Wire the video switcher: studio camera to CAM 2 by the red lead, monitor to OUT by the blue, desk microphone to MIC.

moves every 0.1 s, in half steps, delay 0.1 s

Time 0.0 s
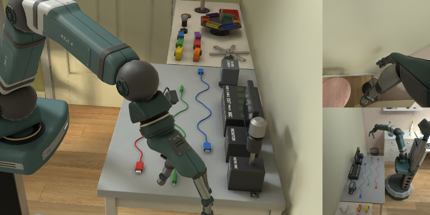C532 R509645401500600500572500431096t515488623i521606624m504606625e422585480

hold
Rm500498500
Ri498500500m500481499
Ri496500500m500456485
Ri495500500m501444462
Ri496500500m502457456
Rm502480467
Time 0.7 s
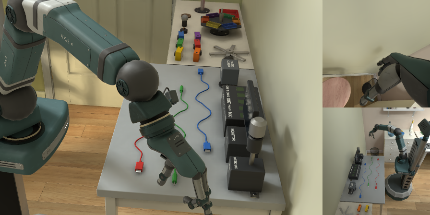C532 R509645401500600500572500431081t515488623i518606624m504563611e422585480

hold
Rm501498493
Rm500500495
R500494500
R500480500e500482500
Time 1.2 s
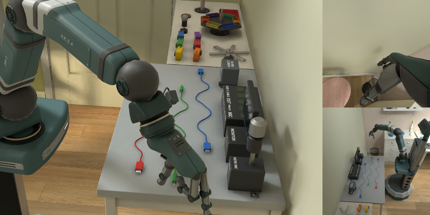C532 R509645401500600500572500431072t515488623i516605624m506543575e422585480

R500464500e500464500
R500452500e500454500
R500448500e500456500
R500450500e500458500
R500460500e500458500
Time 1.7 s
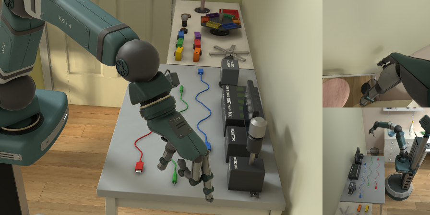C532 R509634401500600500572500431072t515488623i516605624m506544574e422576480

R500474500e501460498
hold
hold
hold
hold
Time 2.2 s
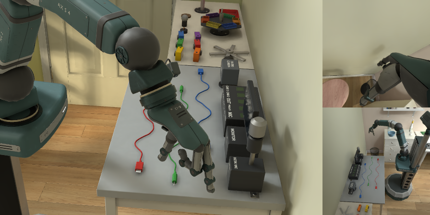C532 R509630401500600500572500431072t515488623i516605624m506544574e422569480

hold
R517504526501496498500t500509501i500486501
R538508555499490498500t500512501i500483501
R556510585499484496500t500514501i500485501
R566510603499482496500t500512500i500487500
R567514613500480494500t500513500i500487500
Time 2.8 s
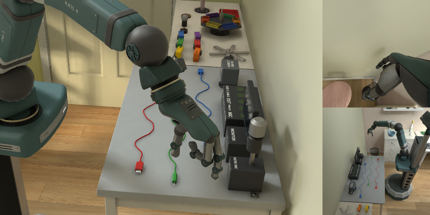C532 R515631411502600499576498435053t515499624i516589625m506544574e423568483

R563516619500480494500t500513500i500488500
R558514623502480494500t500512500i500488500
R555514626502480494500t500511500i500495500
R548514627502480494500t500509500i500495500
R542514629502478494500t500500499i500497500
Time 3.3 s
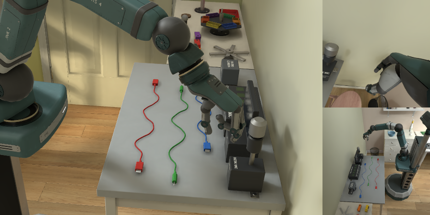C532 R530634438506600500586495449028t515515624i516573625m506544574e424566492

R534514633502478494500t501508499i501487498m500500498
R530516634502480494500t500501500i500498500m500499500
R523516636504480495500t501513498i501490497m500500498
R516514636504480495500t500501501i499505501m500500501
R510514636504478495500
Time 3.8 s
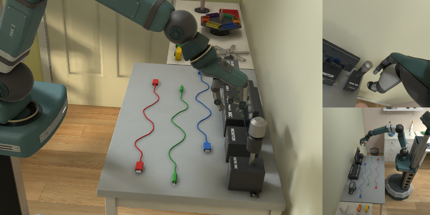C532 R540639475511599503594490468015t516524624i516565625m506543573e423565500

R504516637504478493500t499496501
R499516637504478493500
R492514635504478495500
R485514635506478495500
R480516634506478495500
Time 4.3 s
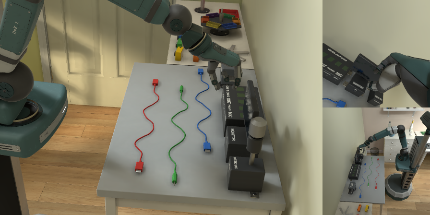C532 R540643509515598508598486487017t515524624i515569625m506544574e421564507

R473516634506478495500
R468516632506478495500
R460516630506478495500
R454514628507478498500
R446514626507478498500
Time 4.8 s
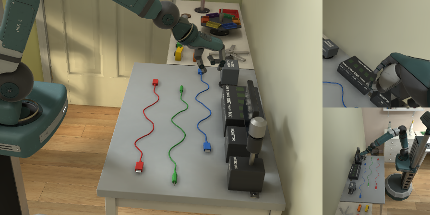C532 R533647543517597515598482506017t515524624i515569625m506544574e419563512

R441516622507478498500
R436516621507476496500
R430516617507476496500
R423518613507476498500
R418516609507476498500
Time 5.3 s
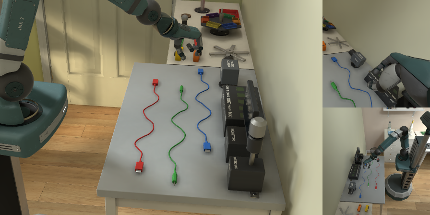C532 R518651574516596524594478525017t515524624i515569625m506544574e415563517

R413516604507476498500
R408516600508476500500
R404516595508476500500
R398516591508476500500
R394518586508476500500
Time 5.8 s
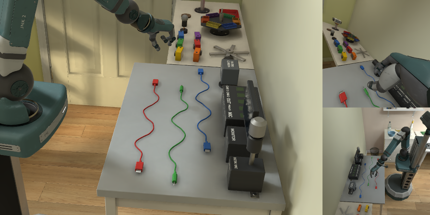C532 R496656600512594532587475543017t515524624i515569625m506544574e412563522

R389516580508476500500
R385516573508476500500
R382516568508476502500
R380518563508476502500
R377518558508474502500
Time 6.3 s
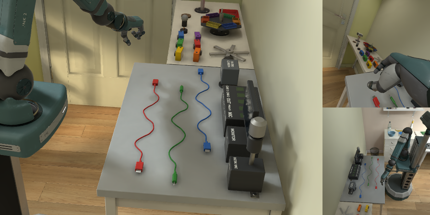C532 R467660619504592540575471559017t515524624i515569625m506544574e407563525

R373518550508474502500
R371518542508474502500
R369518535507474504500
R371518529507476504500
R388516521507478504500
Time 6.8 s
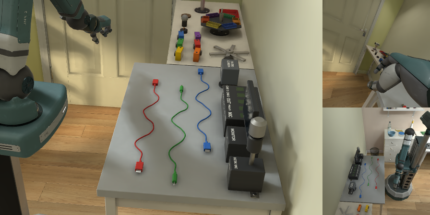C532 R435665631493589545561468573017t515524624i515569625m506544574e403563529

R410512515505482504500
R448506508
R479502502
hold
hold
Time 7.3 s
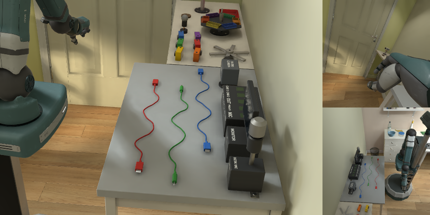C532 R417667635485587547552466579017t515524624i515569625m506544574e400564532

hold
hold
B500500499
B500500494
B500500488
B500500480
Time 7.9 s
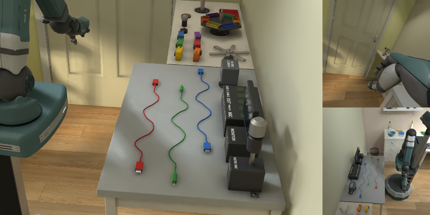C532 R417667635485587547552466578017t515524624i515569625m506544574e400564532

B500500474
B500500468
B500500462
B500500456
R502500499 B500500450
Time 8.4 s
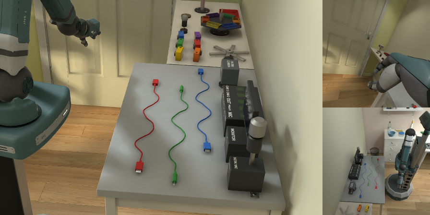C532 R429667630490587548560466573017t515524624i515569625m506544574e402564530

B500500445
B500500441
B500500436
B500500431
B500500427
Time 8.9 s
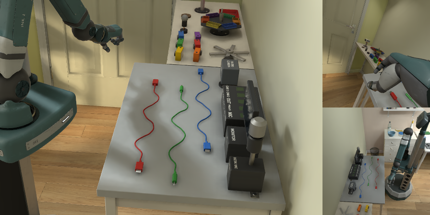C532 R453667617500587549574466559017t515524624i515569625m506544574e406564525

B500500424
B500500421
R501498498 B500500418
B500500416
B500500414
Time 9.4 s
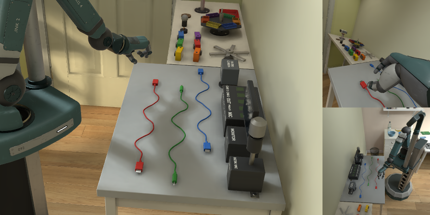C532 R480667592514587547587466536017t515524624i515569625m506544574e409564517

B500500413
B500500413
B500500412
B500500412
B500500413
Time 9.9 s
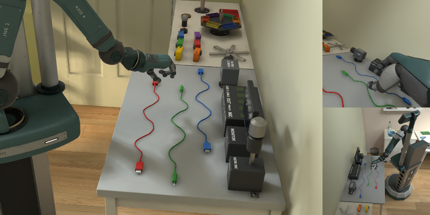C532 R501667556528587540594466506017t515524624i515569625m506544574e410564507

B500500415
B500500416
B500500418
B500500422
R500500500 B500500425
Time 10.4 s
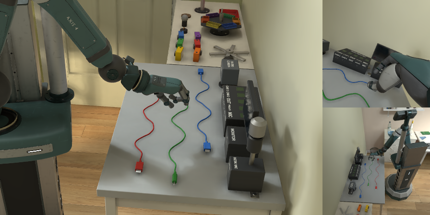C532 R510667516539587530591466477017t515524624i515569625m506544574e407564498

B500500428
B500500433
B500500438
B500500442
R500500500 B500500447
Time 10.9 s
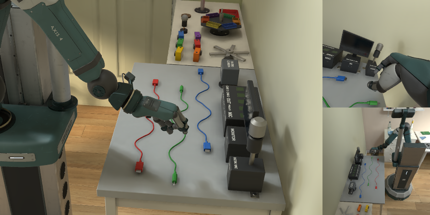C532 R507667483546587519583466455017t515524624i515569625m506544574e404564491

B500500453
B500500459
B500500464
R500500500 B500500470
B500500477
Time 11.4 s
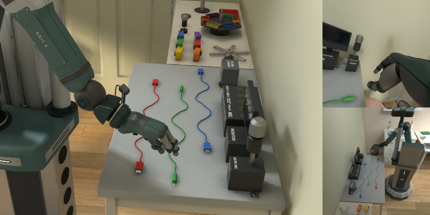C532 R502667463548587511574466442017t515524624i515569625m506544574e400564487

R499500502 B500500484
R499500502 B500500490
B501500496
B505500504
B514500513
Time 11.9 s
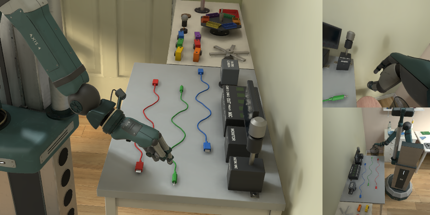C532 R498667456549587508570466437017t515524624i515569625m506544574e399564486

B524501522
R501500498 B533501531
B541501537
R499500502500500500500 B549502544
B556503551
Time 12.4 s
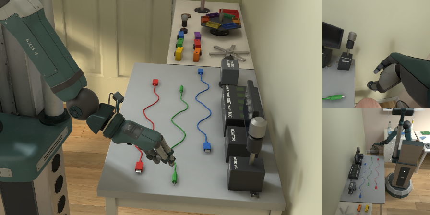C532 R499667453548587512576466444017t515524624i515569625m506544574e397564475

R500500500 B561503555
B566503558
B569504561
B571504564
B571504563
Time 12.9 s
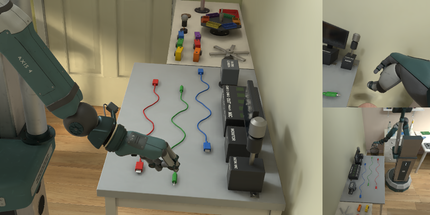C532 R501667447544587522586466461017t515524624i515569625m506544574e397564447

B570504563
B568504562
B565504558
B560504553
B554503548
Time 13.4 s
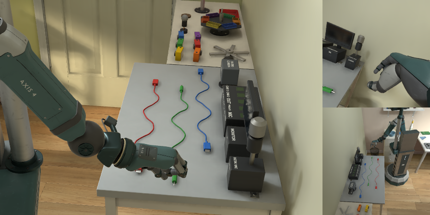C532 R505667441539587531592466479017t515524624i515569625m506544574e404564417

B547503540
B539502534
B531502526
B521501517
R500498500 B512501509
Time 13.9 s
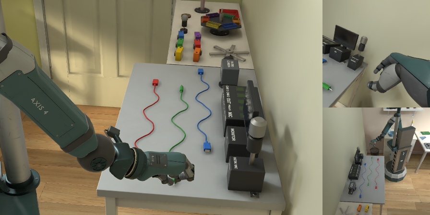C532 R509667437533587537594467495017t515524624i515569625m506544574e412564399

hold
hold
hold
hold
hold
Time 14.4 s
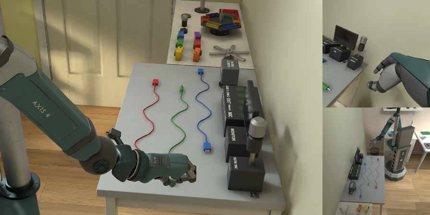C532 R510667436532587537594466496017t515524624i515569625m506544574e413564396

hold
hold
hold
R501502498507506510500 B500500500
R501506498515514521500
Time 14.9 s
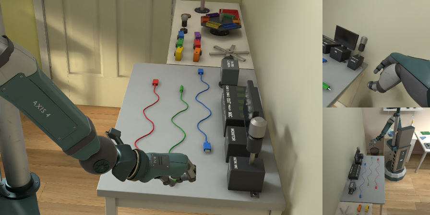C532 R509667436532587537594466497017t515524624i515569625m506544574e413564396

R501508498519518526500
R501508498518518524500
R501504498510512515500
hold
hold
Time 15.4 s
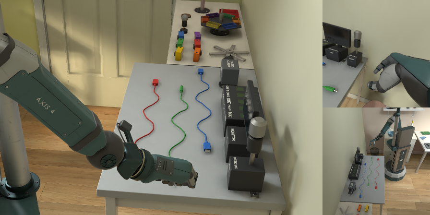C532 R509669436521586546597486481017t515524624i515569625m506544574e413564396

B500500501
B500500509
B500500525
R499500502 B500500543
B500500557
